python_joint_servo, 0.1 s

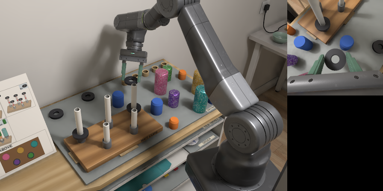R joints -17 61 53 22 89 40, 598 191 113, -46 25 -85, 47 88 0, 57. Torso joints 532. Base. Camera -401 497 839, 74 -27 -62, -32 -95 3
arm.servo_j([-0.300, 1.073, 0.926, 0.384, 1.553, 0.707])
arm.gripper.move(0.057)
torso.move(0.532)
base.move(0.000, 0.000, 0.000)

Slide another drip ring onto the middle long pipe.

arm.servo_j([-0.359, 0.976, 1.011, 0.396, 1.554, 0.739])
arm.gripper.move(0.047)
